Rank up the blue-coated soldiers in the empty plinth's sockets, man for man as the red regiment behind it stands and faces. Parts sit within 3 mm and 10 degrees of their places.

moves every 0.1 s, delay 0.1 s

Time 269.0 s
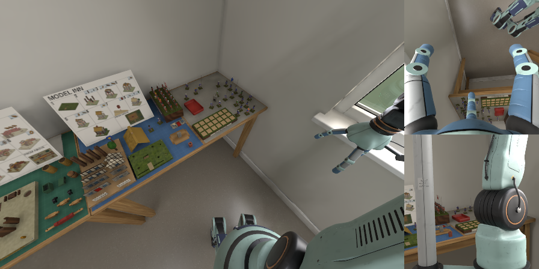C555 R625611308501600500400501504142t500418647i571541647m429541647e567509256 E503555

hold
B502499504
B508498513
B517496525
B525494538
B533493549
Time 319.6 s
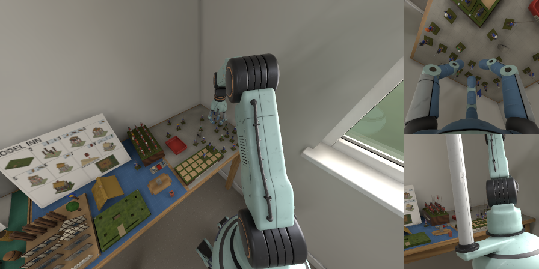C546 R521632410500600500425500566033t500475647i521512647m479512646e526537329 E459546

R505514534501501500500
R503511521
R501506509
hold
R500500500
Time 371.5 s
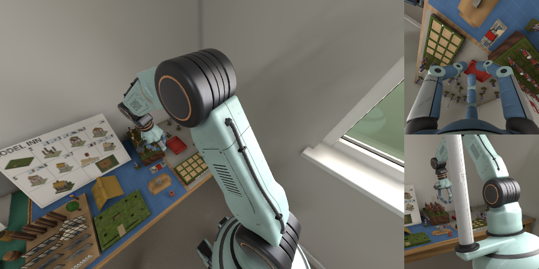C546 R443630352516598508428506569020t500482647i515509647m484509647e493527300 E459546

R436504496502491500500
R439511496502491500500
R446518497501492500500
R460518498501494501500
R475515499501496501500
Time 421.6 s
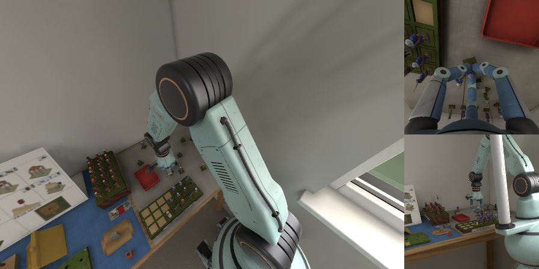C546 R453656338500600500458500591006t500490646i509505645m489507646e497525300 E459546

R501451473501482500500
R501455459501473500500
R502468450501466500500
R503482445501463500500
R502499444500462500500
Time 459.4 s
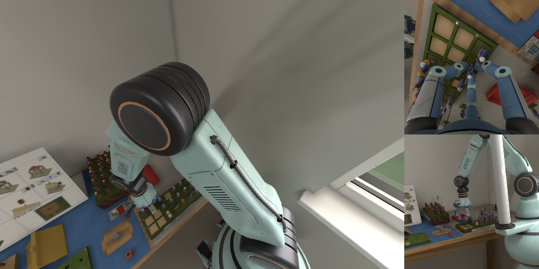C546 R441661296504600495435507576020t500481647i516508646m485508646e485527287 E459546

R500499500m498501501
R500492500i501501501
R500483500
R500468500
R500455501500499500500
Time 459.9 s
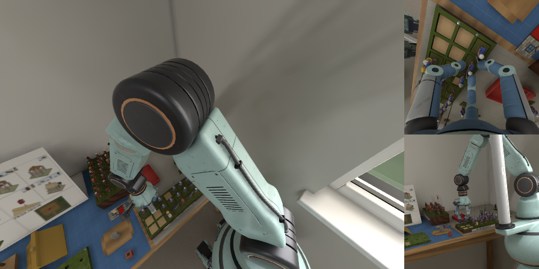C546 R441658296504600495435506576026t500479646i519510647m482510647e488525286 E459546

R503450509500497500500
R507451521500495500500
R513461536499491500500
R517476548499488500500
R519489555499486500500
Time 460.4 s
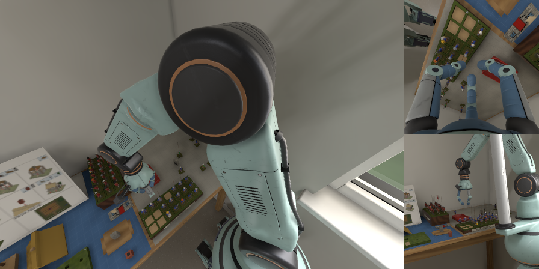C546 R444633305504600495429506570026t500479646i519510647m482510647e504515283 E459546

R520497558500485500500
R521501560500485500500
R521502559500485500500
R521501559500485500500
R521501560500485500500
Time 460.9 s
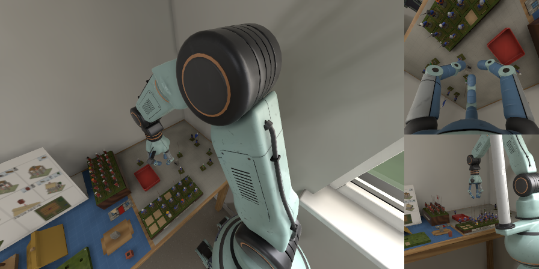C546 R455630336504600494412506548026t500479646i519510647m482510647e506518292 E459546

R521502560500485500500
R521502559500485500500
R521501560500484500500
R521501560500484500500
R520503559500485500500
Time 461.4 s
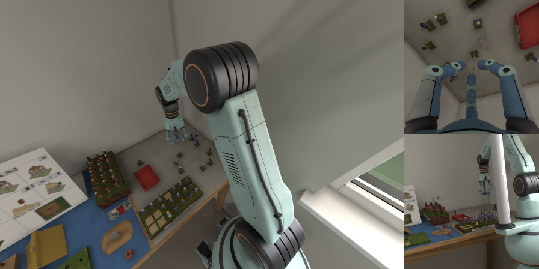C546 R467629369505600494402506520026t500479646i519510647m482510647e505526309 E459546

R520505559500485500500
R520512556500486500500
R518518550500488500500
R513519537500491500500
R507515522501494500500
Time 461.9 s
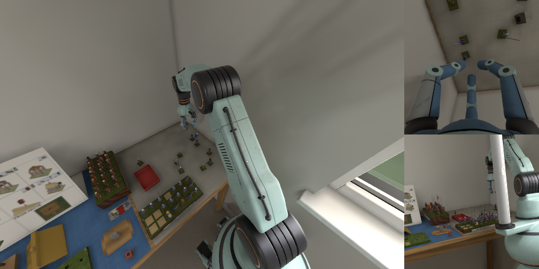C546 R478635402507600494401506492026t500479646i519510647m482510647e506546331 E459546

R503508510
hold
hold
hold
hold
R499504499t500497500i503502500m497502500
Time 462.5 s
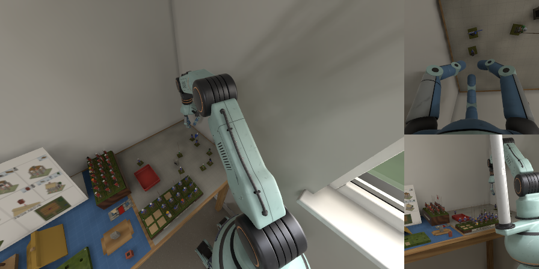C546 R480638406507600495401506488026t500479646i519510647m482510647e506548333 E459546

R499510499
R499519500t500497500
R500527501i501501500
R500535500
R500540500
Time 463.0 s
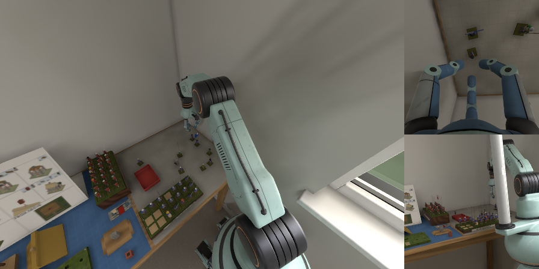C546 R479646406507600495401506488033t500476646i521512647m479512647e505551334 E459546

R500537500
R500531500
R500521500
R500513500
hold
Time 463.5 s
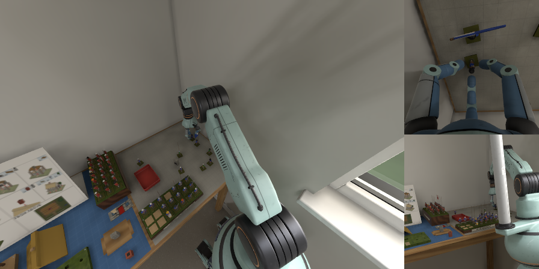C546 R479664406507600495401506488033t500475646i521512647m479512647e503559338 E459546

R499501500
hold
R500500500
Rt500505500i495497500m505497500
hold
